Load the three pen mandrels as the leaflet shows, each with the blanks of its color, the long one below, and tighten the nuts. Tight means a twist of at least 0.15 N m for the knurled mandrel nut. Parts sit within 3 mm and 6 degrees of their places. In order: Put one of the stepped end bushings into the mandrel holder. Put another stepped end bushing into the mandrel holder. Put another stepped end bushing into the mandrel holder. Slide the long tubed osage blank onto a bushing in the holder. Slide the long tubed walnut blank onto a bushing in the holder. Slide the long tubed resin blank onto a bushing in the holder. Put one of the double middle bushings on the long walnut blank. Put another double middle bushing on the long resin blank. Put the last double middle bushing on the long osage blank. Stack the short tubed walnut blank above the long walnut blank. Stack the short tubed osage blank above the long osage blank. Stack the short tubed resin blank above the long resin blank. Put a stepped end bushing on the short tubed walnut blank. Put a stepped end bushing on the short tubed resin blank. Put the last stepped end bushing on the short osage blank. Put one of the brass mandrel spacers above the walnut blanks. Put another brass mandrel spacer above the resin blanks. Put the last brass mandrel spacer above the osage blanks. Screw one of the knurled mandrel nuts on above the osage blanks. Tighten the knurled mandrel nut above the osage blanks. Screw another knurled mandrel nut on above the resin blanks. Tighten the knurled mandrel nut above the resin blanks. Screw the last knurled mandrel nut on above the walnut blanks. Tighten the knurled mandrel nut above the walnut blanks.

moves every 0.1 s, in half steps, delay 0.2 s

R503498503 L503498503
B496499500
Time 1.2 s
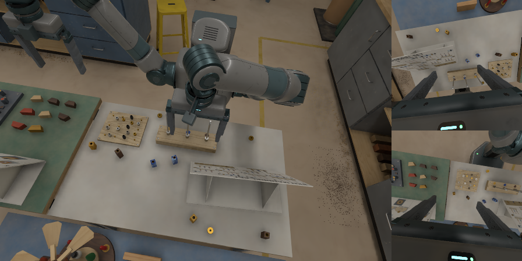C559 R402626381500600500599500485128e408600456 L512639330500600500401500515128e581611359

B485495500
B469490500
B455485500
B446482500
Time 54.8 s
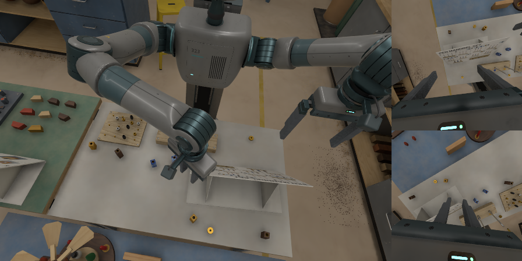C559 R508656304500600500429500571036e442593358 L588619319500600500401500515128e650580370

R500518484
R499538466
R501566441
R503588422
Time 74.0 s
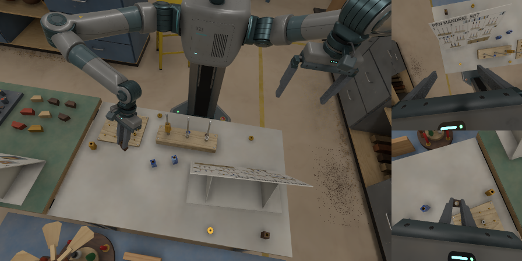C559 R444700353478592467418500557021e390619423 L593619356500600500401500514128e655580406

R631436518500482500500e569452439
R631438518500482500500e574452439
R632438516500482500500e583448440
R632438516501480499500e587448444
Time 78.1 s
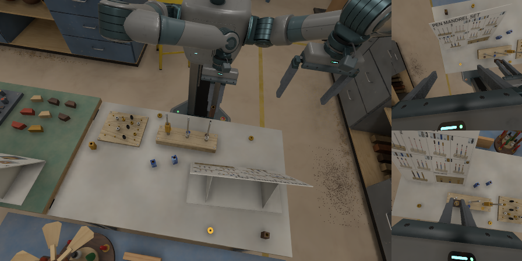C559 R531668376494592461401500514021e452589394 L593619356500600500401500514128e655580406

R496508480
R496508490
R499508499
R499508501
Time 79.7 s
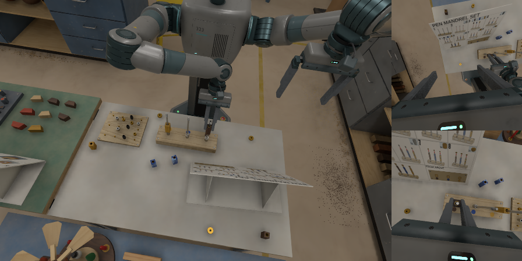C559 R531700371494592461401500514021e455609386 L593619356500600500401500514128e655580406

R498528504
R500522503
hold
R499508501
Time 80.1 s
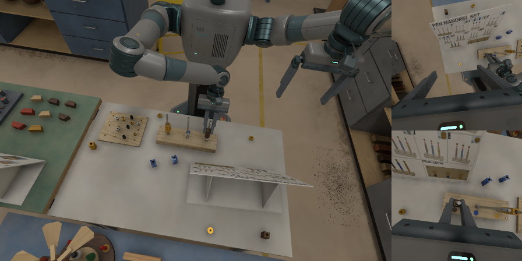C559 R531704371494592461401500514021e456613385 L593619356500600500401500514128e655580406

hold
hold
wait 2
R497500503500500500515
hold
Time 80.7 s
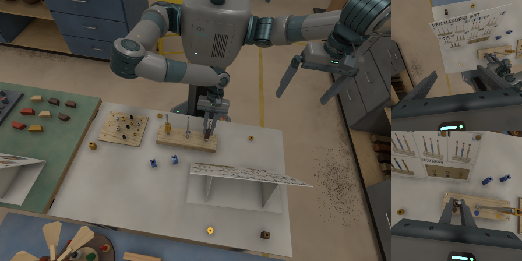C559 R531705371494592461401500514021e456614385 L593619356500600500401500514128e655580406

hold
R500498503
R500490516
R505480539
R502458560501498499500
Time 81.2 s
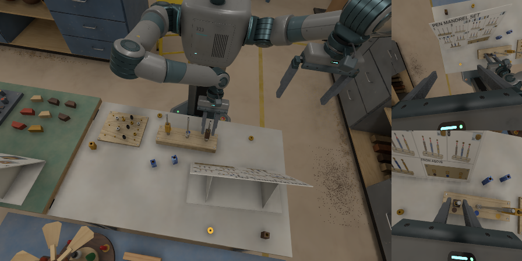C559 R531706372494592461401500514036e456614385 L593619356500600500401500514128e655580406

R496432571504494499500e493446517
R480406555507488499500
R460386525513482499500
R444376497516478500500
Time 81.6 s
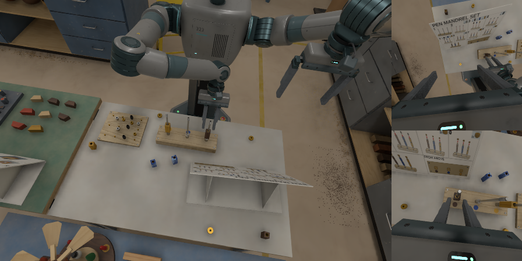C559 R531697381496592462401500511036e456607387 L593619356500600500401500514128e655580406

R432374475520474498500
R422394460521470500500
R414430442525464502500
R412482431524464503500
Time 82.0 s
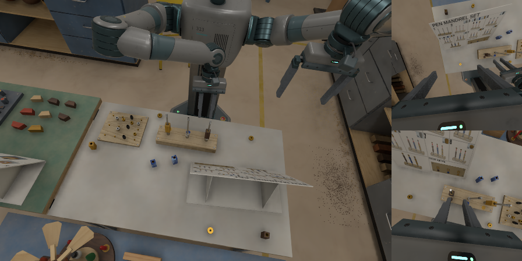C559 R521678378501596471400500498036e437598395 L593619356500600500401500514128e655580406

R418538423524466503500
R427580423521468503500
R436606425518472505500e468588488
R441614427515472505500e484584485
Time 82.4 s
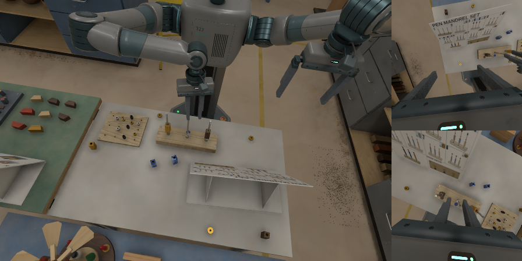C559 R510678368503598483402500481036e424607398 L593619356500600500401500514128e655580406

R443618430514474506500
R443618433512476505500
R446616433512476505500
R454604445510480505500
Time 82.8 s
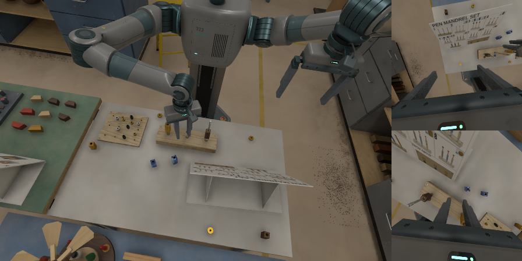C559 R500696356503600493406500466036e422620395 L593619356500600500401500514128e655580406

R467586460507484505500
R480560478
hold
R495512497
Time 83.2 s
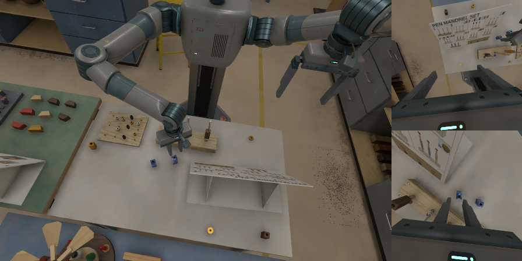C559 R494712347500600500410501456036e423630393 L593619355500600500401500514128e655580406

R499502501500500500500
hold
hold
hold
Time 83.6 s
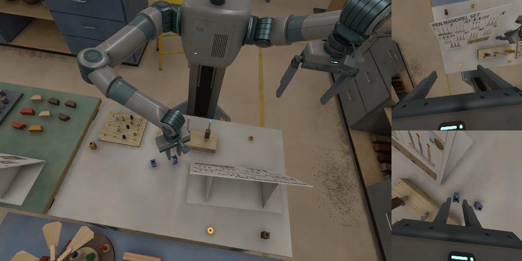C559 R493715346500600500410500455036e423631393 L593619356500600500401500514128e655580406

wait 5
R500498503
hold
hold
R501514501500502500500
R503528500500504500500
R503542503
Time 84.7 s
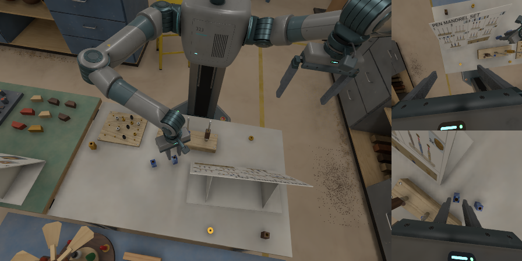C559 R493715346500600500410500456036e423631393 L593619356500600500401500514128e655580406

R501542501
R500536503
R499526501
R499514501
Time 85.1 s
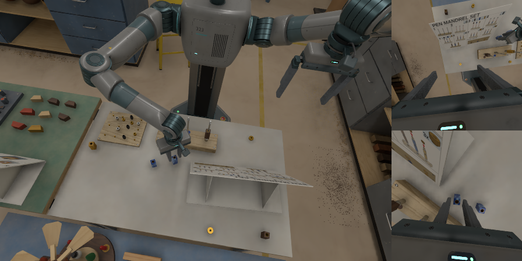C559 R494721346500600501410500457036e424635392 L593619355500600500401500514128e655580406

hold
R500502503
hold
hold
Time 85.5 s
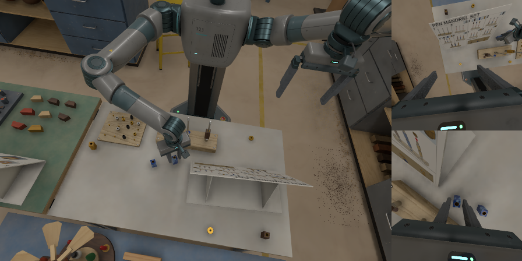C559 R494724346500600501410500457036e424637392 L593619356500600500401500514128e655580406

hold
R499498501500500500464
hold
hold
hold
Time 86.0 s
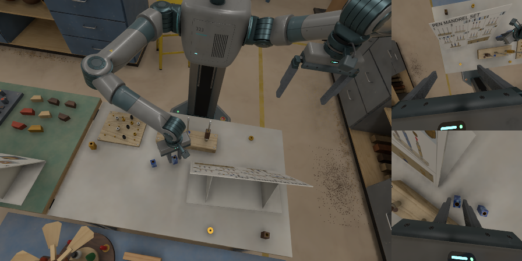C559 R494724346500600501410500457022e425637392 L593619356500600500401500514128e655580406

R500488503
R500472503499502499500
R500444506499506499500e496464504
R501414510500514500500
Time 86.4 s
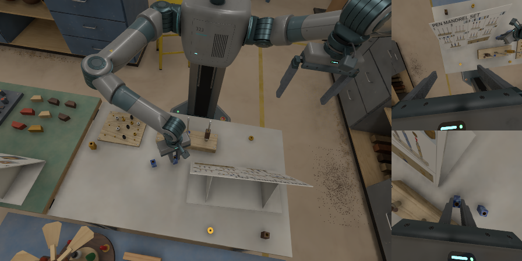C559 R494722346500600500409500457021e424636392 L593619355500600500401500514128e655580406

R503390521500520500500
R506376537500524500500
R508374551500526500500
R510374566500528500500
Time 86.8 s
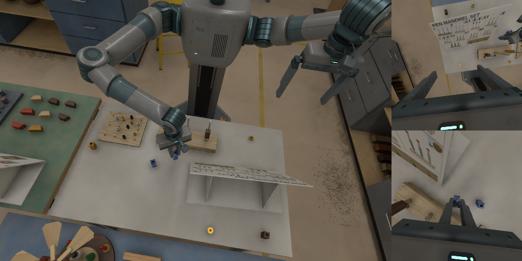C559 R494706350500600500406500467021e423627394 L593619356500600500401500514128e655580406

R511378573501528501500
R512380577501528501500
R514382579503526500500e496422525
R515382580503526500500e495422528
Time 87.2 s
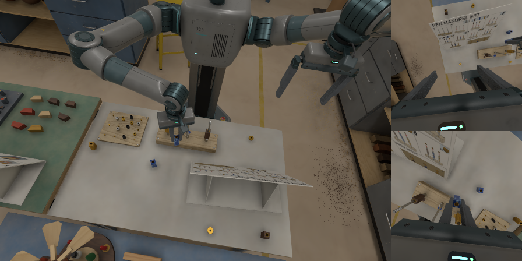C559 R496686360500600499402500482021e420615398 L593619356500600500401500514128e655580406

R520386583501526499500e501420528
R527392588501528499500
R540420590501530499500
R551462588503532500500
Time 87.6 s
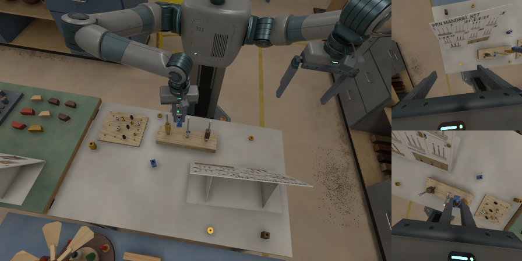C559 R499671371500600499400500495021e419601403 L593619356500600500401500514128e655580406

R554498567503530500500
R542518532501522501500
R525520507
R511514498
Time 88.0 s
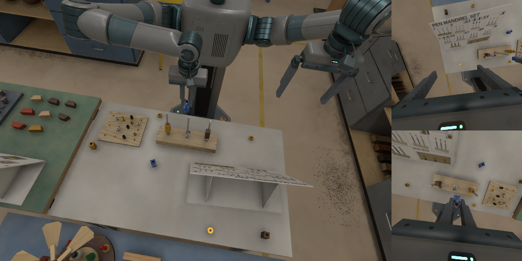C559 R507667383500600500401500511021e425595403 L593619356500600500401500514128e655580406

R504506499500502497500
hold
hold
hold
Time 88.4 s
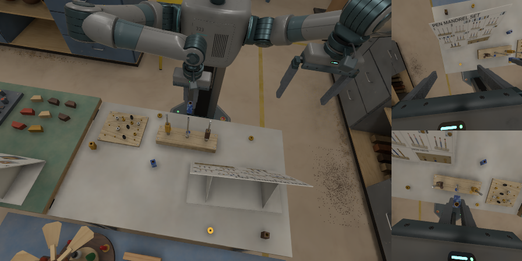C559 R509669382500600500401500513021e426596401 L593619356500600500401500514128e655579406

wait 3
R497498503
hold
hold
R495500488
R494500476
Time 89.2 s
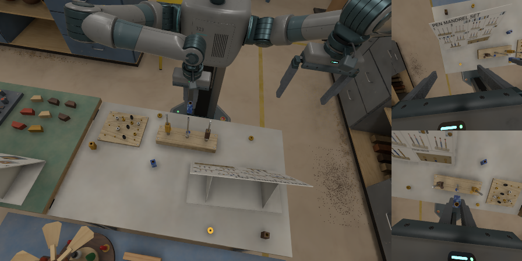C559 R508669382500600500401500513021e426596401 L593619356500600500401500514128e655580406

R492504467
R493506468499500501500
R494508478
R498508491
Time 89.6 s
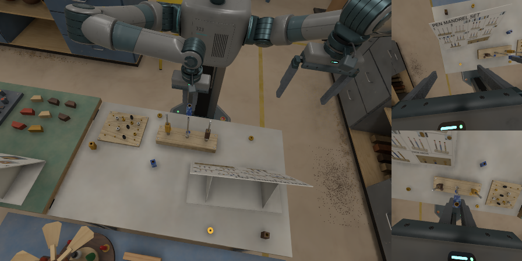C559 R508670377500600500401500513021e426598401 L593619355500600500401500514128e655580406

R497508500
R500508503
R497510503
R499516501
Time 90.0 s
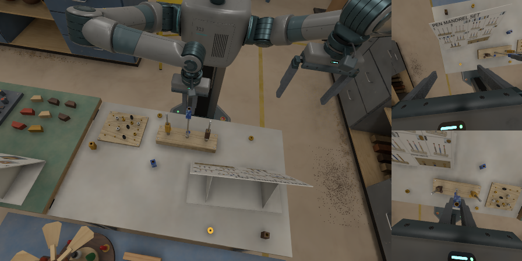C559 R508671376500600500401500513021e426598400 L593619356500600500401500514128e655579406

R497532503
R500552503e501528489
R498576504e500540484
R500594503e501550480
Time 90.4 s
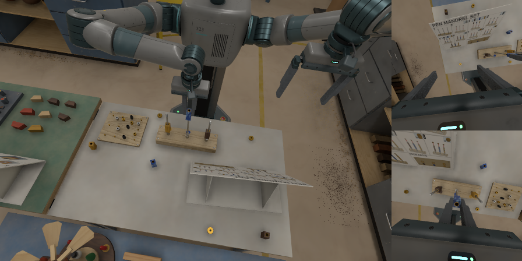C559 R507677376500600500401500513021e426601399 L593619356500600500401500514128e655580406

R497606503e501562477
R499608501e501564477
R497600503
R500584503
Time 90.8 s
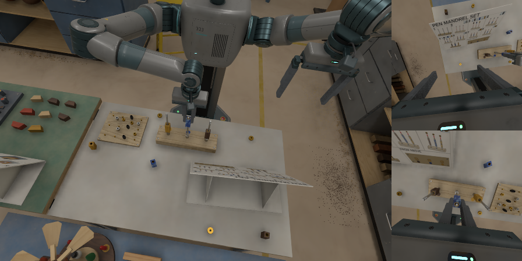C559 R507691376500600500401500513021e426609396 L593619356500600500401500514128e655580406

R500560503
R500542503
R497528503
R498522504
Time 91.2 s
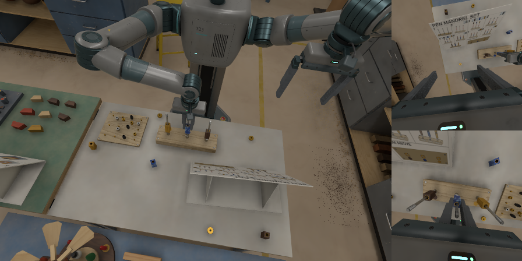C559 R508704376500600500401500513021e427616394 L593619356500600500401500514128e655580406

hold
hold
R499502501
hold
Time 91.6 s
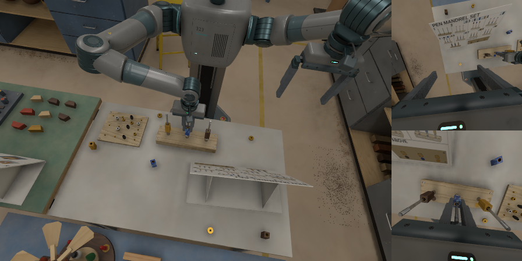C559 R507706376500600500401500513021e427618393 L593619356500600500401500514128e655580406

hold
R499500501500500500515
hold
hold
hold
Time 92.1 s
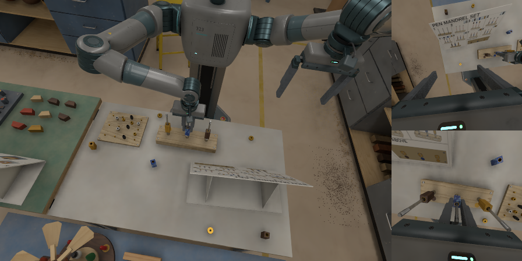C559 R507706376500600500401500513036e427618393 L593619356500600500401500514128e655580406

R499492514
R504482534
R498470558
R487464579497500500500
